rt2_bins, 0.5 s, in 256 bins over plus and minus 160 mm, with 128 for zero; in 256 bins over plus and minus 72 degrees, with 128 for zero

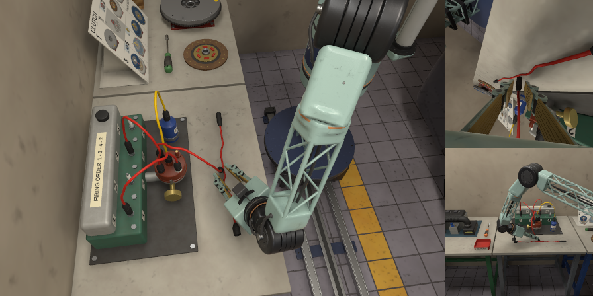R 628 349 51, 9 -83 -56, 90 30 -31, 33. Base. Camera 809 826 991, -19 -51 -84, -94 34 0

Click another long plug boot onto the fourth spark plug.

0 129 117 121 128 128 128 208 128 128 128
